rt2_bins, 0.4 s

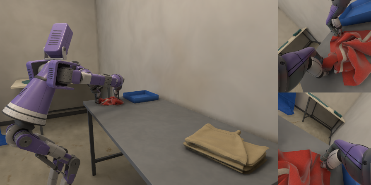R 670 39 816, -1 0 -100, 44 90 0, 0, tips 14 36 125, 22 51 125, 4 52 127, -13 47 122. L 476 56 817, 0 -1 -100, -76 -65 1, 0, tips 15 -36 125, 21 -50 125, 4 -48 126, -12 -47 121. Base. Camera -459 -1336 1273, 71 67 -22, 68 -73 -1

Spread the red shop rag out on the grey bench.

0 128 128 127 128 128 128 254 132 159 110 126 113 120 128 121 123 128 128 128 128 128 125 128 128 128 255 131 104 116 126 141 122 129 135 123 128 129 128 128 128 128
